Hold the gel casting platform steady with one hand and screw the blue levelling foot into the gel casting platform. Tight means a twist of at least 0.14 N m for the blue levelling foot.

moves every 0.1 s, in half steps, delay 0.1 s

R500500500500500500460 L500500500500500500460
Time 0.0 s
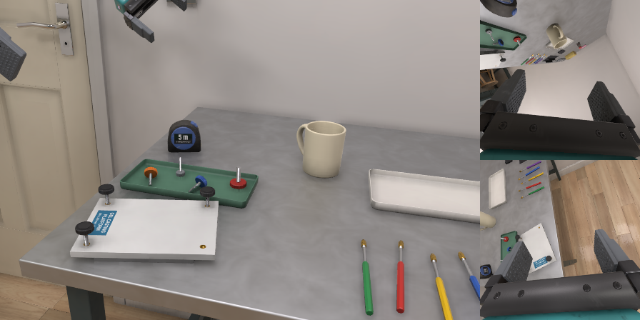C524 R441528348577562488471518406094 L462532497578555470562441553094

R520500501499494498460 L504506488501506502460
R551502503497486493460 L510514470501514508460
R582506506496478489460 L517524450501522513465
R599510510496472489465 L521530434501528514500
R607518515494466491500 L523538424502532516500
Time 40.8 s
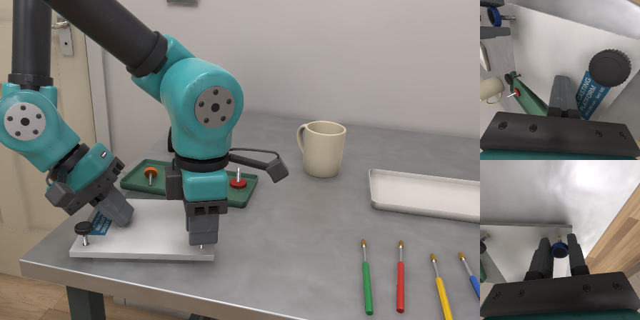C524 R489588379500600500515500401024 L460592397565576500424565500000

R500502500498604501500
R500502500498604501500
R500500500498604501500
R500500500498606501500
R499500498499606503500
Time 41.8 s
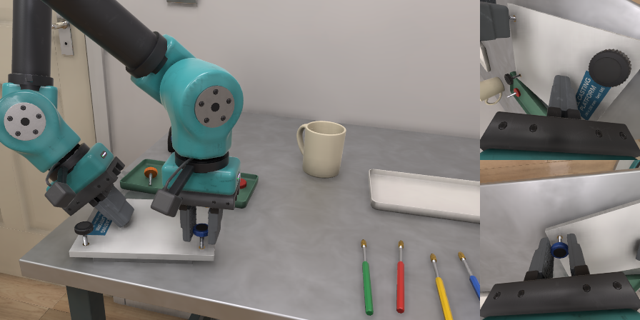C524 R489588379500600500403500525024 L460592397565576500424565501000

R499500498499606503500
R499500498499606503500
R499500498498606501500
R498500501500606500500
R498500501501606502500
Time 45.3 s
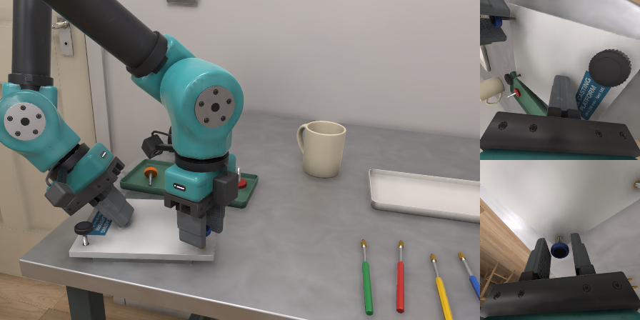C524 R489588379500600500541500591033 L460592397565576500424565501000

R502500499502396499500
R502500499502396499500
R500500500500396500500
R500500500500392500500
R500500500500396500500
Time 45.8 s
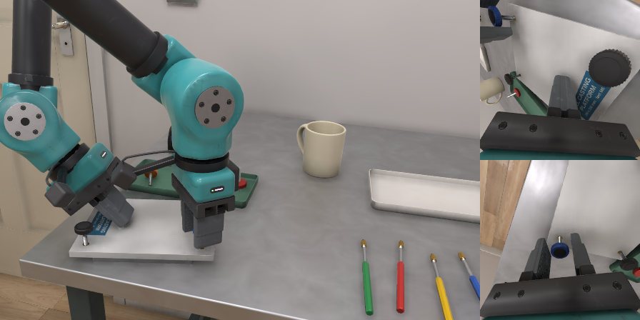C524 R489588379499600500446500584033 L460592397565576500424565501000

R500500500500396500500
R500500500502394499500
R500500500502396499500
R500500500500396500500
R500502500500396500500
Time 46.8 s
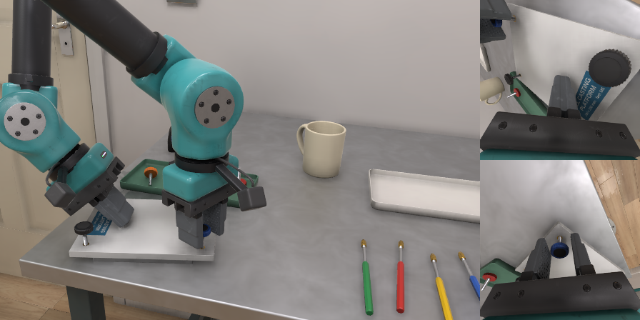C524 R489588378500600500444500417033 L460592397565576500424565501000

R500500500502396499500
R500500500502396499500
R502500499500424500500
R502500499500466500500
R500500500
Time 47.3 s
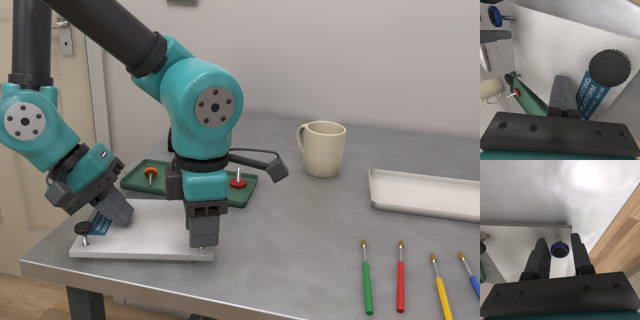C524 R489588378500600500521500402033 L460592397565576500424565501000

R500500500500500500486
hold
hold
hold
hold
R500502500500528500494
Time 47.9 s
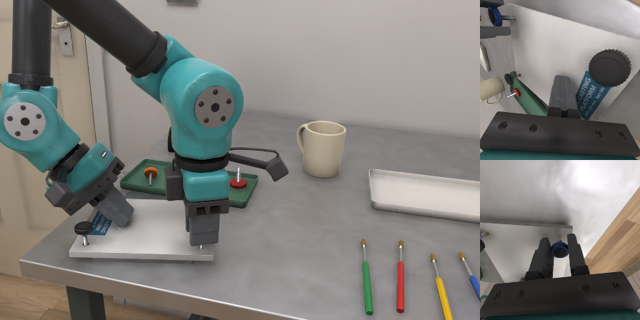C524 R489588378500600500525500403024 L460592397565576500424565501000

R500502500500570500500
R500502500500598500500
R500502500499606503500
R500500500499606503500
R500500500498604501500
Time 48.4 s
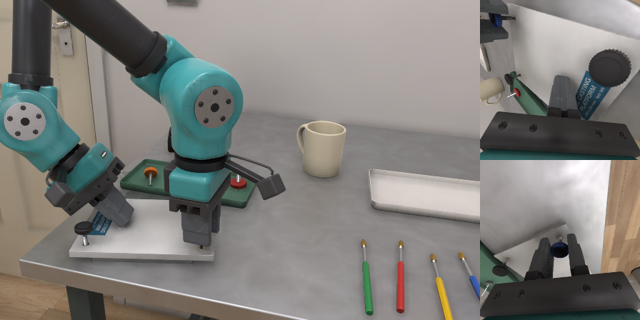C524 R489588378500600500462500408024 L460592397565576500424565501000

R500500500498606501500
R500500500498606501500
R500500500498606501500
R500500500499606503500
R500500500501606502500
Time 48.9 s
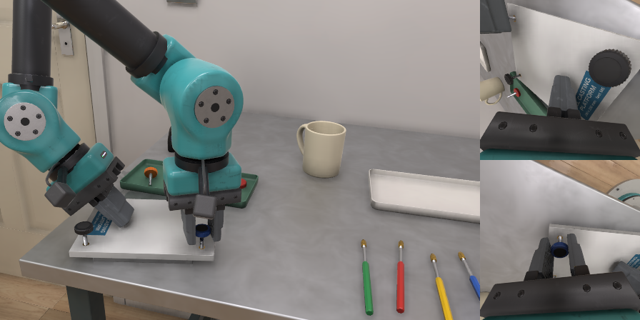C524 R489588379500600500402500481024 L460592397565576500424565501000

R500500500500606500500
R500500500498608501500
R500500500501604502500
R500500500501604502500
R500500500500606500500
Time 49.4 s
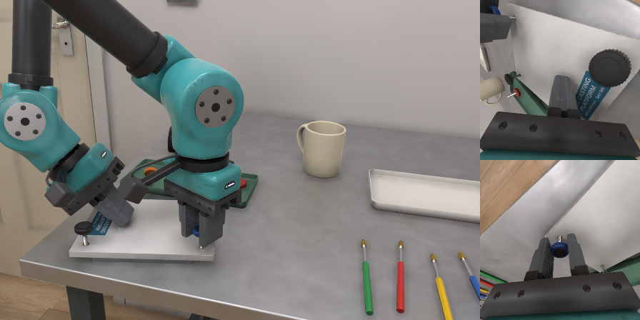C524 R489588378500600500430500572024 L460592397565576500424565501000

R500500500500606500500
R500500500501608502500
R500500500499606503500
R500500500498604501500
R500500500500608500500
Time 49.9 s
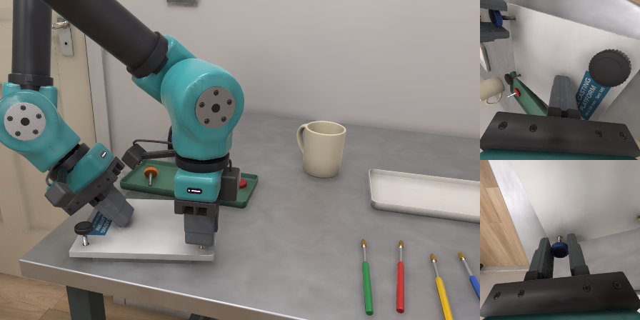C524 R489588378499600500522500598024 L460592397565576500424565501000

R500500500500606500500
R500500500498606501500
R500500500498606501500
R500500500500606500500
R500500500500608500500
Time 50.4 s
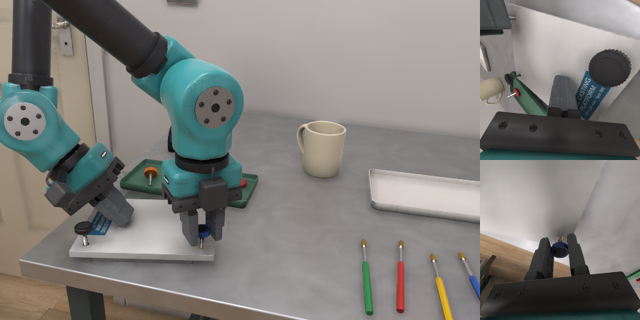C524 R489588378500600500590500543024 L460592397565576500424565501000

R500500500499606503500
R500500500501604502500
R500500500500606500500
R500500500498592501500
R500500500500552500500
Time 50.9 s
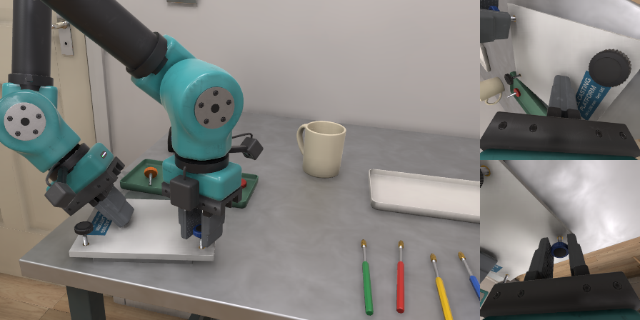C524 R489588378500600500579500439024 L460592397565576500424565501000

R500500500500516500500
hold
hold
R500500500500498500510
R500500500500490500509
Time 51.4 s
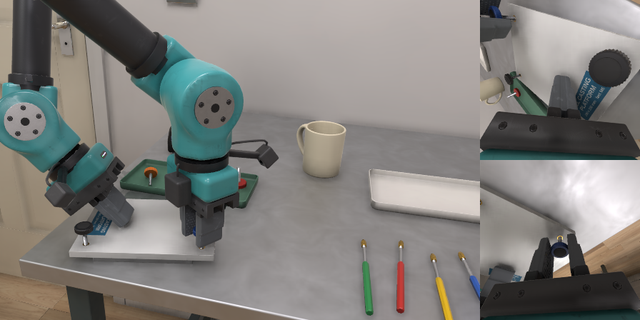C524 R489588378500600500563500423024 L460592397565576500424565501000

R500500500500454500500
R500500500500416500500
R500500500500398500500
R500500500500394500500
R500500500500392500500
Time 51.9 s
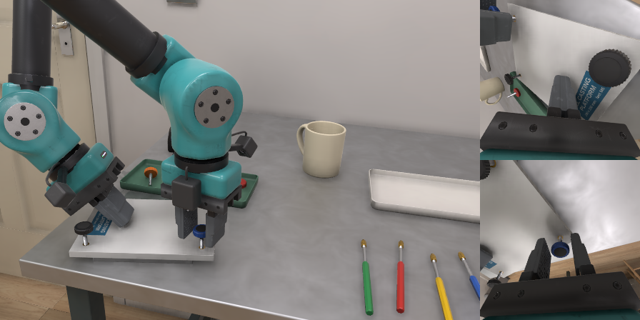C524 R489588378500600500590500456033 L460592397565576500424565501000

R502500499502396499500
R502500499503396501500
R500500500500396500500
R500502500500396500500
R500500500500396500500
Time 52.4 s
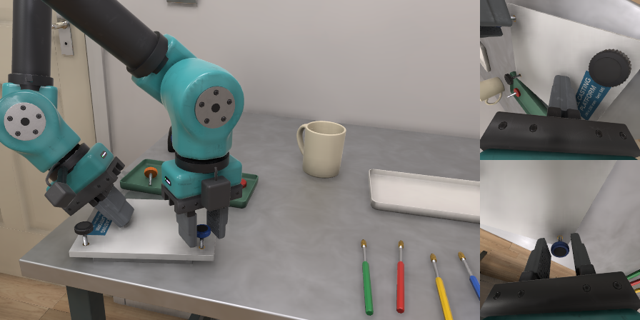C524 R489588378500600500580500560033 L460592397565576500424565501000

R500500500500394500500
R501500502500394500500
R502502499500396500500
R500500500502396499500
R500500500502396499500
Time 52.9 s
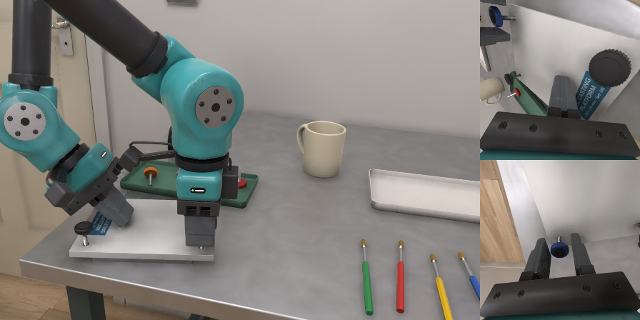C524 R489588378500600500494500600033 L460592397565576500424565501000

R500500500500394500500
R500500500500394500500
R500500500500396500500
R502500499500394500500
R500502500500396500500
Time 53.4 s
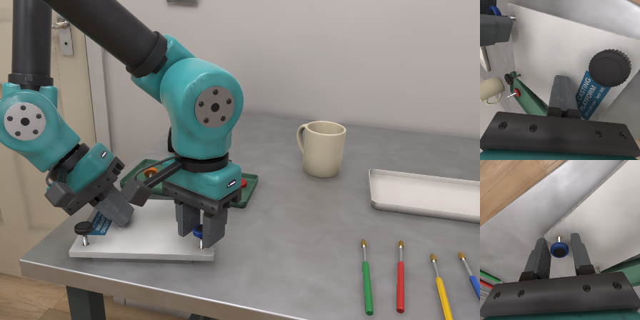C524 R489588378500600500413500549033 L460592397565576500424565501000

R500502500502396499500
R500500500502396499500
R502500499500396500500
R500500500500396500500
R500500500502394499500
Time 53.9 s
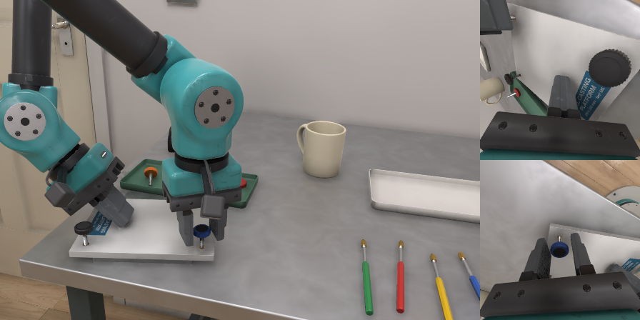C524 R489588378499600500411500455033 L460592397565576500424565501000

R500500500502394499500
R500500500500396500500
R500500500500428500500
R502500499500468500500
hold
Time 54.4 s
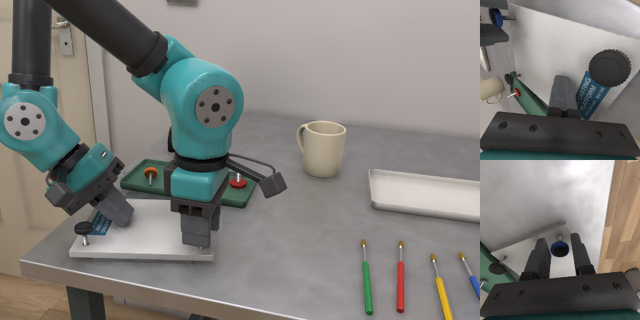C524 R489588379499600500480500402033 L460592397565576500424565501000

R500502500500500500483
hold
R500500500
hold
R500500500500502500500
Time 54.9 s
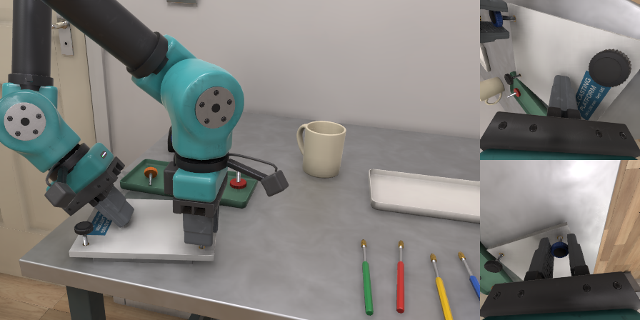C524 R489588378499600500483500401024 L460592397565576500424565501000

R500500500500532500500
R500500500500574500490
R500500500500598500500
R500500500498604501500
R500500500498606501500
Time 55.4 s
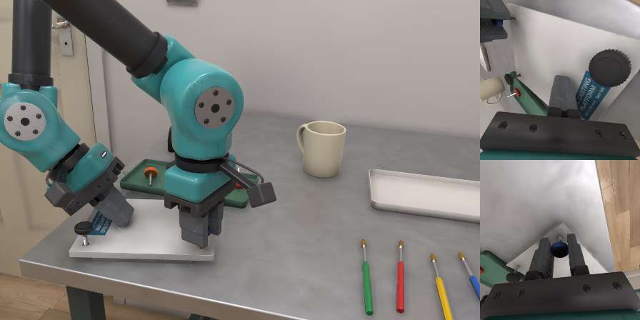C524 R489588379500600500441500419024 L460592397565576500424565501000

R500500500498606501500
R500500500498606501500
R500500500498606501500
R500500500499606503500
R500500500501606502500
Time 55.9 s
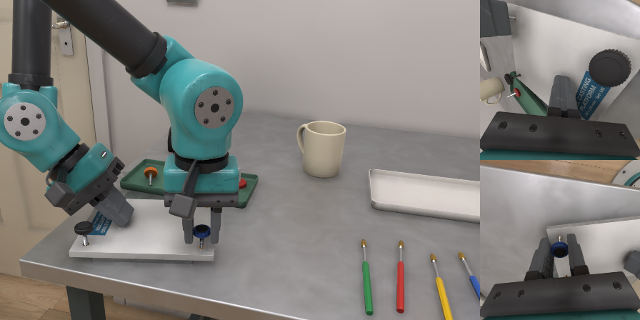C524 R489588379500600500400500495024 L460592397565576500424565501000

R500500500501606502500
R500500500501606502500
R500498500501606502500
R500498500501606502500
R500498500501606502500
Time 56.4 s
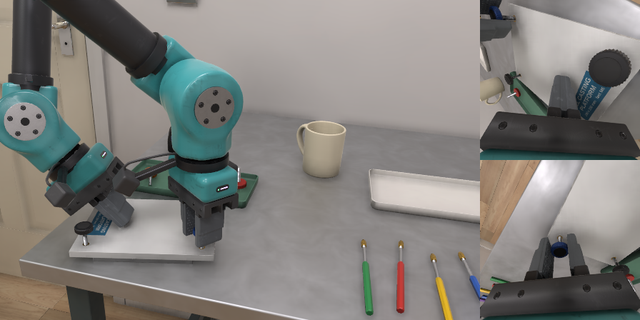C524 R489588378500600500450500587024 L460592397565576500424565501000

R498498501501604502500
R498498501501606502500
R498498501501608502500
R498498501501604502500
R498498501501606502500
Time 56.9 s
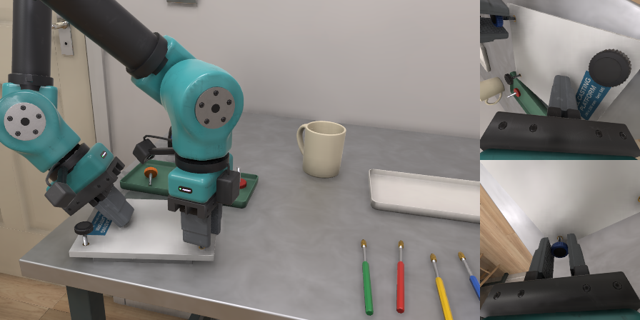C524 R489588378500600500536500593024 L460592397565576500424565501000

R498498501500604500500
R498498501500604500500
R498498501501604502500
R500498500501600502500
R500498500498588501500
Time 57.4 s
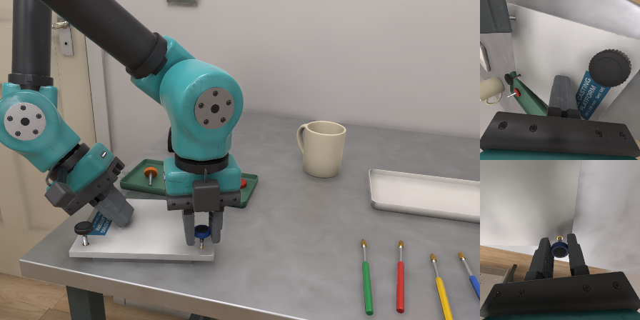C524 R489588378500600500599500511024 L460592397565576500424565501000

R500498500498572501500
R500498500501556502500
R501498502501540502500
R500498500500530500500
R500498500500518500500
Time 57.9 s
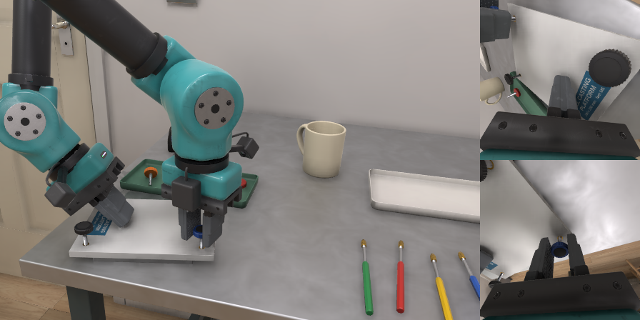C524 R489588378500600500588500452024 L460592397565576500424565501000

hold
hold
R500498500500502500500
R500498500500502500518
hold
hold
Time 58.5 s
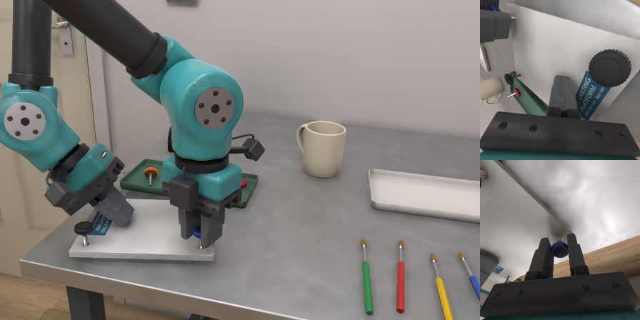C524 R489588378500600500583500445027 L460592397565576500424565501000

hold
hold
R500486500 L501496502
R499464498 L500464504
R497440493 L497426510
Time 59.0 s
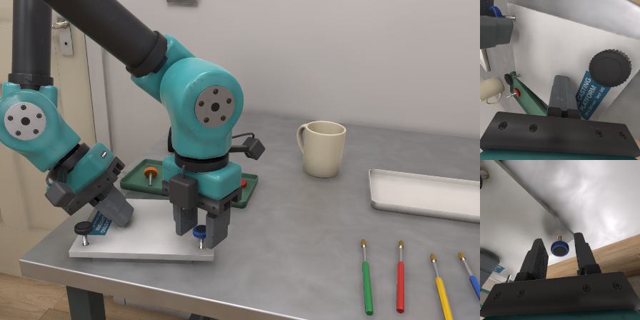C524 R489587378500600500583500445042 L460591397564576500424564501000

R494424485 L490402519
R488420475501500491500 L482400535
R485426463500500478500 L473412552
R479436448500500472500 L466436561
R476450439501500470500 L467464563
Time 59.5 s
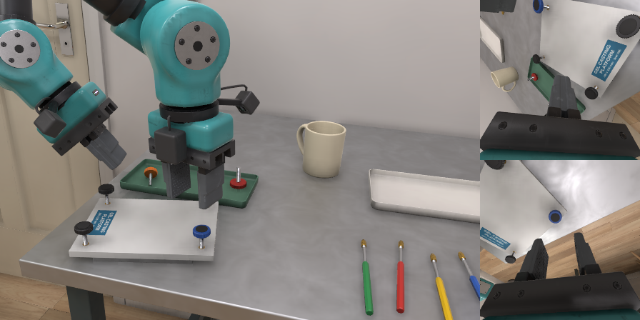C524 R487568373507600500583494444042 L456569404564577500423564500000

R475468437502500473500 L477486544
R477484449501500480500 L492496518
R487494467499500487500
R494498485500500494500
hold
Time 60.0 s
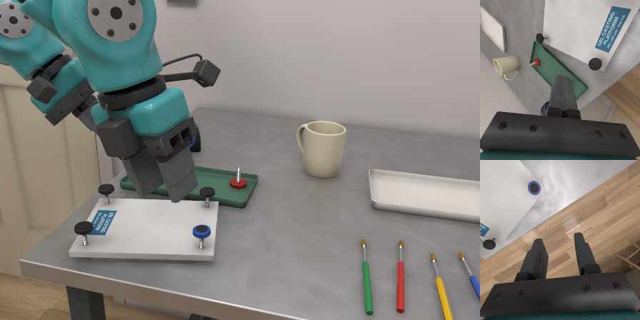C524 R481560359528596501580477444042 L451564414564577500423564500000

R500500500
L500500500500500500540
L500500500500500500540
L500500500500500500538
hold
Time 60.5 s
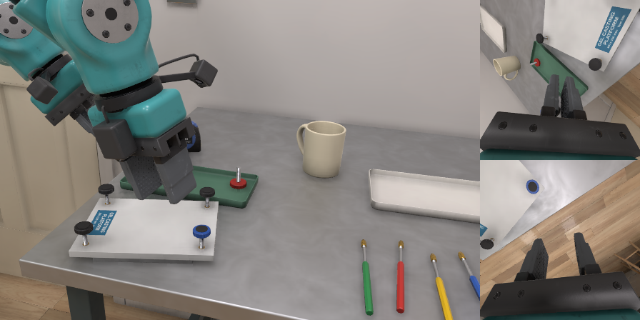C524 R481560359529596501580476445042 L451564414564577500423564500013

hold
hold
hold
hold
hold
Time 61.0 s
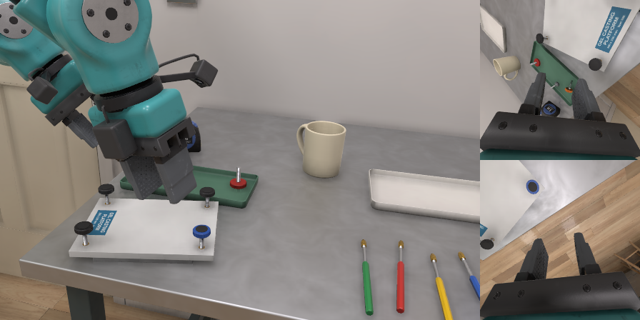C524 R481560359529596501580476445042 L451564414564577500423564500042

hold
hold
hold
hold
hold
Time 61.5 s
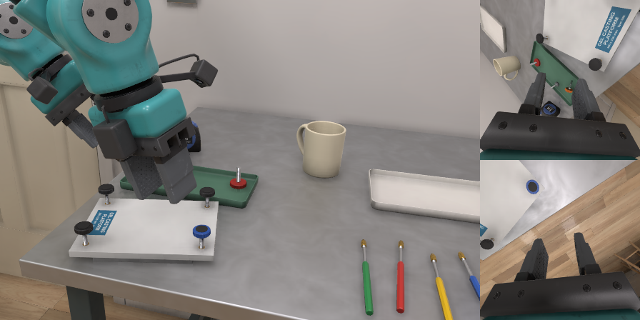C524 R481560359529596501580476445042 L451564414564577500423564500042

done
